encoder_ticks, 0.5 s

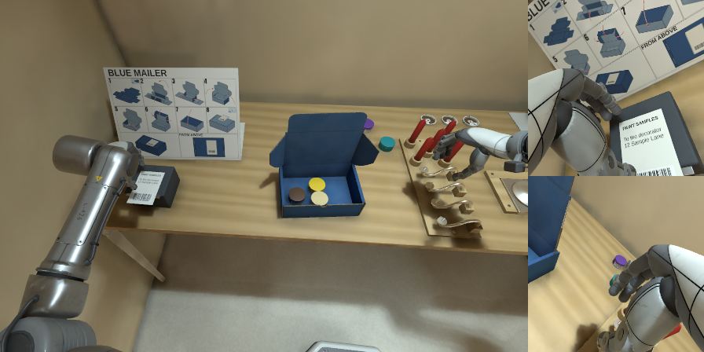R joints 108 67 -115 128 45 -36 90, 611 -115 196, 4 12 -99, 91 39 9, 48, tips 13 19 134, 25 83 135, 7 83 135, -12 83 132. L joints 6 80 1 90 70 -61 19, 562 715 124, 0 -1 -100, -97 -26 1, 67, tips 12 -9 134, 25 -92 136, 7 -93 136, -11 -93 131. Torso joints 598. Base. Camera 139 299 743, 58 7 -81, 10 -99 -1
3273,2812,736,3507,2555,1637,3067,48,13,19,134,25,83,135,7,83,135,-12,83,132,2115,2962,2061,3070,2842,1350,2261,67,12,-9,134,25,-92,136,7,-93,136,-11,-93,131,598,0,0,2048

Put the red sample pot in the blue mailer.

3273,2813,736,3508,2555,1638,3066,48,13,19,134,25,82,135,7,83,135,-12,84,132,2411,2899,1937,2628,2893,1341,1938,67,12,-10,134,25,-93,136,7,-93,136,-11,-93,131,598,0,0,2048
